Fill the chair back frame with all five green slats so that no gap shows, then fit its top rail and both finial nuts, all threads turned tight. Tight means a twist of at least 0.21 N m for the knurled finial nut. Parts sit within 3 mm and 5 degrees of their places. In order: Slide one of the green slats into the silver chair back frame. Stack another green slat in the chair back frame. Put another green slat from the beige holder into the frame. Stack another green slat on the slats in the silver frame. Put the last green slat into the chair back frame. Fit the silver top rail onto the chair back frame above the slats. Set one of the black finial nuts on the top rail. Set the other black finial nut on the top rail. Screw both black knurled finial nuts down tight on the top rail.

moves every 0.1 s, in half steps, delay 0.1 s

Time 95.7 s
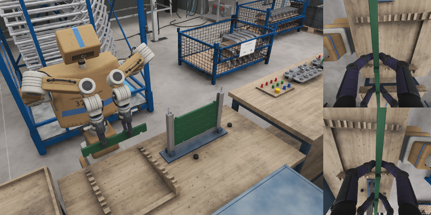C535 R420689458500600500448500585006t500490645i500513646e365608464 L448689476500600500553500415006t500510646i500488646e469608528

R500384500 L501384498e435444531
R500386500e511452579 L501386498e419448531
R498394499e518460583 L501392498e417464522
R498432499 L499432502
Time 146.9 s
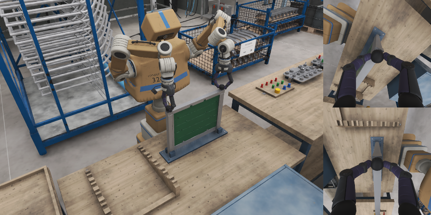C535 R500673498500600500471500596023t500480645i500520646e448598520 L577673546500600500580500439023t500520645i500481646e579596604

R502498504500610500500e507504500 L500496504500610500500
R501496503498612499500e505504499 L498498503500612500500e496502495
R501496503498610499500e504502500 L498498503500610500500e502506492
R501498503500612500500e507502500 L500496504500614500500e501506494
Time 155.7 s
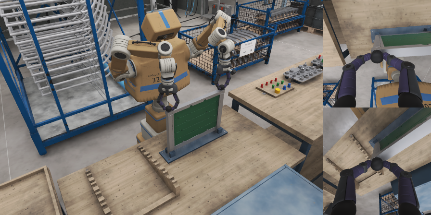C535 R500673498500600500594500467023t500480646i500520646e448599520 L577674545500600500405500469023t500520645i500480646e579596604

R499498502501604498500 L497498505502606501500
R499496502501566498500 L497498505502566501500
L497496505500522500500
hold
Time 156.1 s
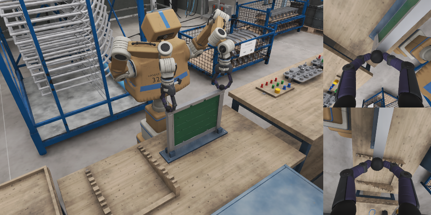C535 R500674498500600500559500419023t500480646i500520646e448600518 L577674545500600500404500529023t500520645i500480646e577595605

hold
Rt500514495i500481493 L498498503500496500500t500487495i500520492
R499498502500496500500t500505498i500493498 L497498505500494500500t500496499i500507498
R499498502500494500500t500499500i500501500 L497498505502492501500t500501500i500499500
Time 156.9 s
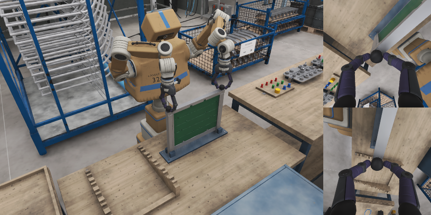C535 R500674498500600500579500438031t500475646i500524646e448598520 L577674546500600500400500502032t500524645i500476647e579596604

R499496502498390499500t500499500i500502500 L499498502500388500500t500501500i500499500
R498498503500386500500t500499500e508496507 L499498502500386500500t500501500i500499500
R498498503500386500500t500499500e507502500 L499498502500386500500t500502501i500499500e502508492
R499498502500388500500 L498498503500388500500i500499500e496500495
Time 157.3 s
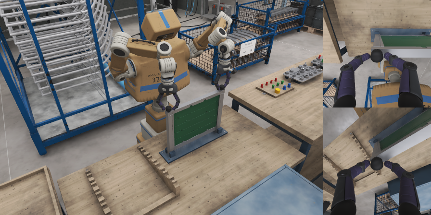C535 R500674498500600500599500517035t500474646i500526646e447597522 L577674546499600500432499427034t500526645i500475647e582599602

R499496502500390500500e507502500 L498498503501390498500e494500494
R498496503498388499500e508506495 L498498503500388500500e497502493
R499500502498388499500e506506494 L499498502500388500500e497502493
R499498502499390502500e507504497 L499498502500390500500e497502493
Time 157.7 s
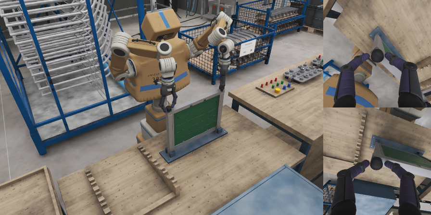C535 R500673498500600500555500584036t500473646i500526646e447597522 L577674546500600500507500400037t500527646i500474647e581599602

R498498503499386502500 L499498502500386500500e497502493
R498498503500386500500e506500501 L498498503500386500500e497502493
R498496503500388500500e505504496 L498498503500388500500e496502495
R499498502500390500500 L498498503500390500500e499502495
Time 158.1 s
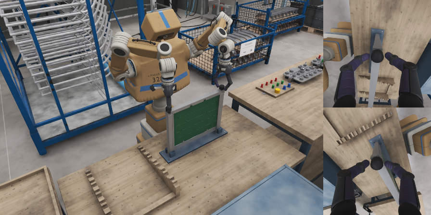C535 R500673498500600500474500596036t500473646i500526646e448596522 L577673546500600500579500439037t500527646i500474647e581598602

R499498502500390500500e505502499 L499498502500388500500e499504495
R499498502498388499500e504506493 L499498502500388500500e497504493
R499498502500386500500 L499498502500386500500e497504493
R498498503500386500500e506500501 L498498503500386500500e498502496
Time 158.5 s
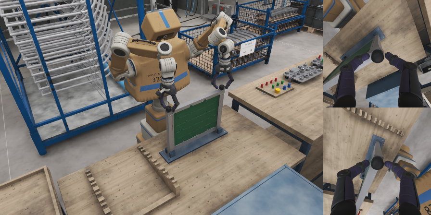C535 R500674498500600500411500547036t500473646i500526646e448596523 L577674545500600500599500517037t500527646i500474647e581599602

R498496503500386500500e503504495 L498498503500386500500e498502496
R496498502500388500500e504506493 L498498503500388500500e499502495
R497498501500386500500 L499498502500386500500e499504495
R499498502500388500500e504502500 L499498502500388500500e499502497
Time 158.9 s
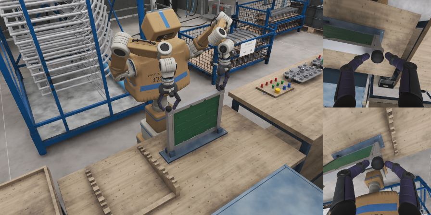C535 R500674498500600500406500465036t500473646i500526646e448596523 L577674546500600500553500585037t500527646i500474647e581599602

R499496502498388499500e505506496 L498498503500388500500e499502497
R499498502500388500500 L498498503500388500500e499502497
R498498503500394500500 L498498503500394500500
R498498503500434500500 L499496502498434499500
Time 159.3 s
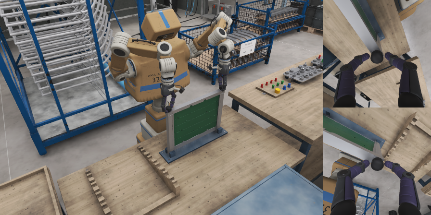C535 R500674498500600500462500407036t500473646i500526646e448595524 L577674546500600500474500596037t500527646i500474647e582599602

hold
L498498503500496500500
L498498503
Rt500505500i500496500 Lt500494500i500505500
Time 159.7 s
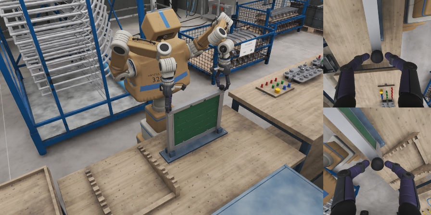C535 R500674498500600500481500402036t500473646i500526646e448595524 L577674546500600500454500589037t500527646i500474647e582600601

R499498502500502500500 L499498502500504500500
R499498502500504500500t500505500i500496500 L498498503500506500500t500494500i500505500
R498498503500506500500t500504500i500496500 L498498503500506500500t500499500i500501500
R498496503500506500500t500501500i500499500 L499498502500506500500t500493497i500511496
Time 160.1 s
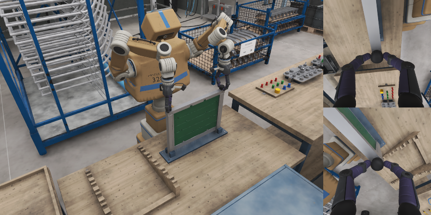C535 R500674498500600500479500402027t500478646i500522646e448595524 L577674546500600500457500590028t500521646i500477647e582599601

R498496503500506500500t500507498i500490497 L499498502500506500500t500486495i500521492
R499498502500512500500t500514495i500479492 L498498503500512500500t500482492i500527488
R499498502498548499500t500518492i500473488 L498496503500548500500i500525489
R498498503498588499500i500475489 L500496504500588500500t500485494i500523491e484488507
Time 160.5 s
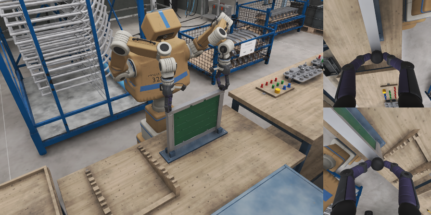C535 R500674498500600500469500405024t500480646i500521646e448596523 L577674545500600500467500594024t500520645i500479646e582599602

R498498503500606500500t500518493i500474489 L499496502498606499500t500487495i500520493
R498496503500614500500 L499496502500612500500t500485494i500522491
R498496503500614500500e505512487 L499496502500614500500t500483493i500524490e494496499
R498498503500610500500e504504498 L499496502499610502500t500481493i500525490
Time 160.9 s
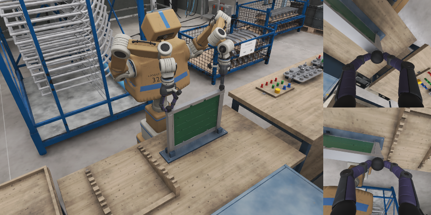C535 R500674498500600500411500455023t500481645i500521646e448599520 L577674546500600501543499590024t500520646i500480646e579596603

R498498503500610500500 L499498502499610502500e501504494
R498496503500610500500e505502499 L499496502498612499500e503508490
R500498504501612498500e505500503 L497496501498612499500
R499498506500610500500e505500503 L497498501500610500500e494502494
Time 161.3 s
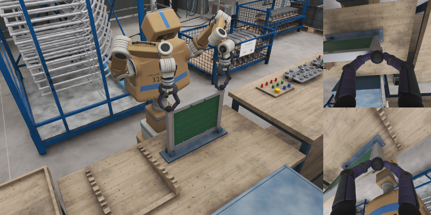C535 R500674498500600500406500535023t500481646i500521646e448599520 L577674546500600500596500529023t500520646i500480646e579596604

R500496504500610500500e507502500 L496498500500612500500e499506490
R500498504500612500500e507502500 L496498500500614500500
R500498504501610498500e505502499 L496498500500610500500e497504493
R500496504501612498500e507502500 L496498500500612500500e503508490
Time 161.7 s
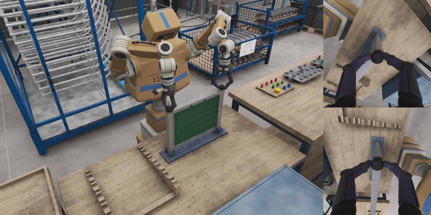C535 R500674498500600500463500593023t500480646i500520646e447599520 L578674546500600500586500449023t500520646i500481646e579596604

R501498505500612500500e507502500 L495498501499612502500
R501498505500612500500e509502501 L495498501499614502500e496502495
R501498503501610498500e506502501 L495498501500614500500e499506490
R501498503501610498500e507502500 L493498503500610500500t500482493i500524490e501506491
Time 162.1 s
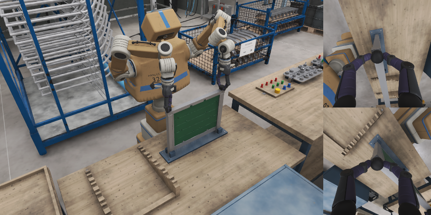C535 R500674498500600500544500590023t500480646i500520646e448599520 L578674546500600500519500402024t500520646i500480646e579596604

R501496503500610500500e507502500 L493498503500610500500e500504493
R501498503500610500500e507504500 L493498503500610500500e497504493
R501498503498612499500e505504499 L493498503502614501500e497502493
R501496503498612499500e505502499 L492498505502614501500e497502493
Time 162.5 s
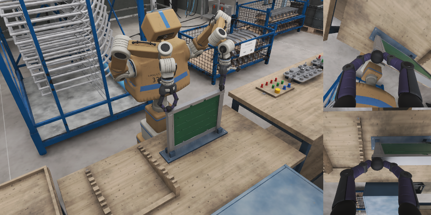C535 R500674498499600500596501528023t500480646i500520646e448599520 L578674545501600500442500419024t500520646i500480646e579597603

R501498503501612498500e505502499 L494498506502614501500e500502496
R501498503501612498500e504502500 L494498506500612500500e500504496
R501498503498612499500 L497498505500612500500e497500498
R501498503498602499500 L497498505502602501500t500484493i500523490
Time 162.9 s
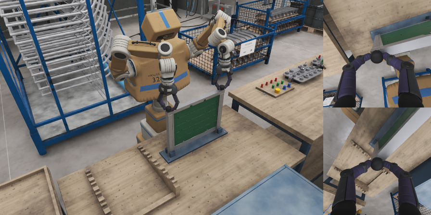C535 R500674498500600500585500448023t500480646i500520646e448599519 L577674545501600500401501490023t500519646i500479646e579596604

R499498502500564500500 L499498506502564501500
R499498502500524500500 L499498506
Li500525490
Lt500483493i500526489
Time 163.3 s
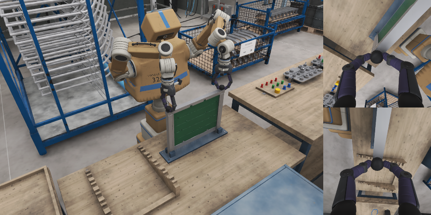C535 R500674498500600500558500419023t500480646i500520646e448600518 L577674545500600500404500529024t500519645i500479646e578595604

Rt500514495i500481493 Lt500487495i500520492
R499496502500496500500t500505498i500493498 Lt500496499i500507498
R499498502500494500500t500499500i500501500 L499498506500494500500t500501500i500499500
Rt500497500i500503500 L499498506500492500500t500503500i500497500
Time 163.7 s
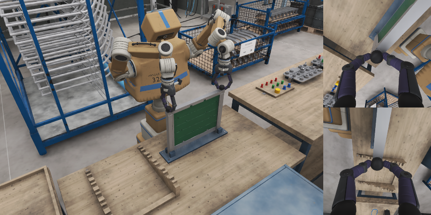C535 R500674498500600500560500420025t500478646i500521646e448600518 L577674545500600500404500528026t500520646i500478647e578595604

R498498503500488500500t500496500i500505500e503496507 L500498504500486500500t500505500i500496500
R498498503500450500500 L498498503500450500500
R500498504500410500500t500497500i500502500 L499498502500412500500t500503500
R499496502500392500500i500501500 L499498502500392500500t500502500
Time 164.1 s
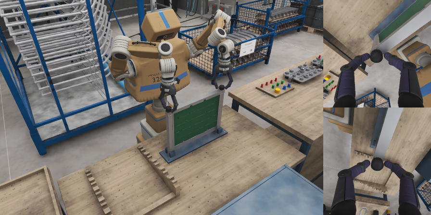C535 R500674498500600500584500446034t500474646i500525646e448599520 L577674546500600500400500492035t500525646i500474647e580597603

R499498502500388500500i500501500 L499498502500388500500
R499498502501388498500 L498498503500390500500e506512490
R498498503500388500500e502498504 L498498503500390500500e501506494
R498496503498390499500e505504496 L498498503500390500500e499502495
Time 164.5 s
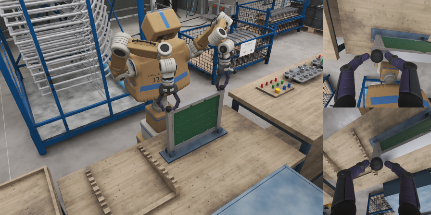C535 R500674498500600500596500527036t500473646i500526646e448597522 L577674546500600500439500421036t500526646i500474647e582599602

R499498502500390500500 L499498502500390500500e496500495
R499498502500386500500e506502501 L499498502500388500500
R498496503500390500500e505506496 L498498503500392500500e499504495
R499498502500388500500 L498498503500388500500e494498499
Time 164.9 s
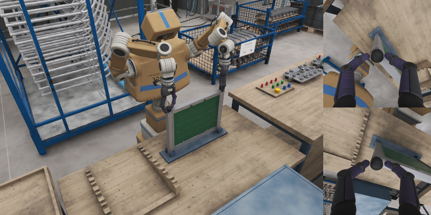C535 R500674498500600500545500589036t500473646i500526646e447597522 L577674546500600500516500401036t500527646i500474647e582599602

R499498502500388500500e507502500 L498496503500388500500
R498498503500390500500e505504496 L498498503500390500500e497502493
R499498502500390500500e504504498 L499500502500392500500e493498496
R499498502498388499500e505502499 L499498502500390500500
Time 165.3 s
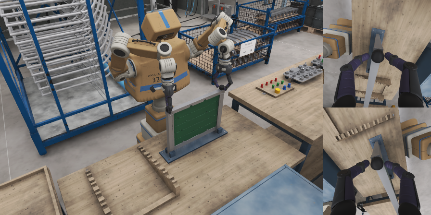C535 R500674498500600501465499594036t500473646i500526646e448597522 L577674546500600500583500444036t500527646i500474647e581599602

R498496503498386499500e504504498 L498498503500386500500e500504493
R498498503500386500500 L499498502500388500500e493498496
R498498503500390500500e506500501 L499496502500390500500
R499496502498388499500e507504497 L498498503500388500500e499504495
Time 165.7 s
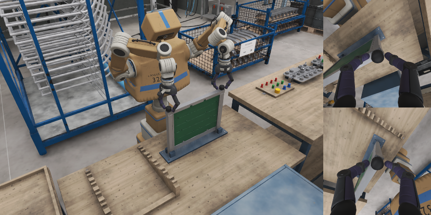C535 R500674498500600500407500536036t500473646i500526646e448596522 L577674545500600500597500525036t500527646i500474647e582599602

R499498502498388499500e506506494 L498500503500390500500e495500497
R499498502500388500500e507504497 L498498503500390500500e496500495
R498498503500388500500e507502500 L499496502500390500500e499502495
R498498503500386500500e504502500 L499498502500388500500e499504495
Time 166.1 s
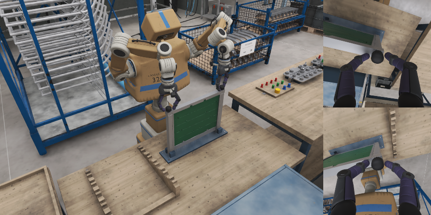C535 R500674498500600500410500456036t500473646i500526646e448597522 L577674546500600500548500588036t500527646i500474647e581599602

R498498503500388500500 L498498503500388500500e500504496
R499498502500390500500 L498498503500390500500e499502497
R499498502498396499500 L499498502500396500500
R498496503500436500500 L499498502500436500500
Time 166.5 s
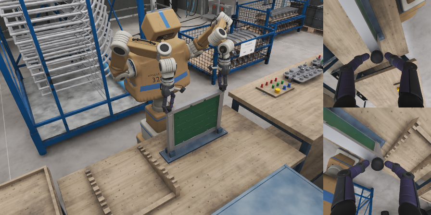C535 R500674498500600500471500404036t500473646i500526646e448595525 L577674546500600501469499595036t500527646i500474647e582599601

R499496502500476500500
R499498502 L498498503498496499500
L498498503
hold
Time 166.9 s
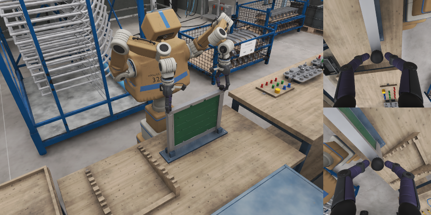C535 R500674498500600500482500402036t500473646i500526646e448594525 L577674546500600500459500591036t500527646i500474647e583600602

Rt500505500i500496500 Lt500495500i500505500
R499498502500504500500 L499498502500502500500
Rt500505500i500496500 L499498502500506500500t500495500i500505500
R499498502500506500500t500505500i500496500 L498498503500506500500t500495500i500505500
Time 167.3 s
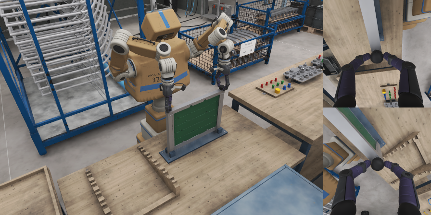C535 R500674498500600500480500402028t500478646i500523646e448594525 L577674545500600500461500592028t500522646i500478647e582600601

R499496502500506500500t500501500i500499500 L498498503500506500500t500499500i500502500
R498496503500506500500t500511496i500484495 L498498503500506500500t500490496i500517494
R498498503500512500500t500521490i500469486 L499498502500512500500t500479491i500532485
R499498502500550500500t500527486i500461478 L498498503500548500500t500473486i500540477
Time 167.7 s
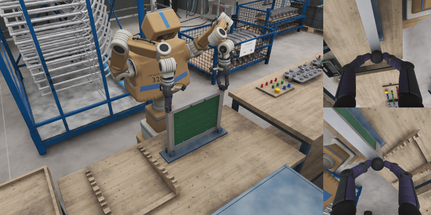C535 R500674498500600500474500403023t500481645i500521646e448594525 L577674545500600500467500594023t500520646i500480646e582600602

R499498502500590500500 L498496503500588500500e484486504
R498496503500606500500t500527486i500461478 L498496503500604500500t500472486i500540477
R498496503500610500500t500527487 L499496502500608500500t500473487
R498496503500612500500 L499496502500610500500e492498498
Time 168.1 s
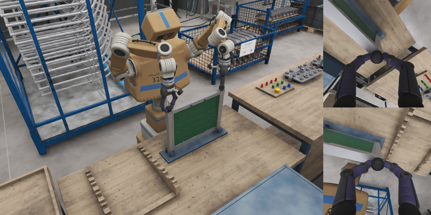C535 R500674498500600500415500447022t500482645i500520646e448597521 L577674546500600500538500593022t500519645i500480646e580597603

R498496503500610500500e504512489 L497496501500608500500
R498496503500612500500e505504499 L497496501500610500500e500504493
R497496505500614500500 L497496501500610500500
R499496506500612500500e507504500 L497496501500610500500e499504495
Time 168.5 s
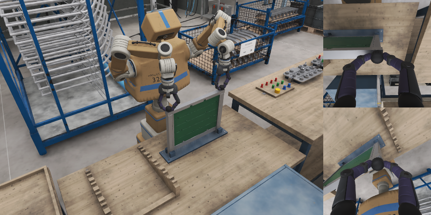C535 R500674498500600500404500527022t500482645i500520646e448599519 L577674546500600500593500536022t500519645i500481646e579596603

R499496506500610500500e507500504 L496496502500608500500e501506494
R499496506500614500500e507500504 L496496502499612502500e501506494
R500496504500612500500e506502501 L496496502499612502500
R501496505500612500500e506502501 L495494501498610499500e495502492
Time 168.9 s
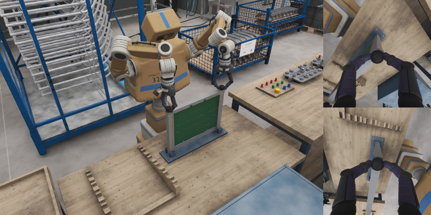C535 R500674497500600500455500589022t500482645i500520646e447599519 L577674546500600500590501457022t500520645i500481646e579596604

R501498505500612500500e507502500 L495494501498610499500e499506490
R501498505500612500500e506502501 L495496501500610500500
R501496505500610500500e506502501 L495496501500608500500e495502492
R501496505501614498500e507502500 L495494501500612500500e501506491
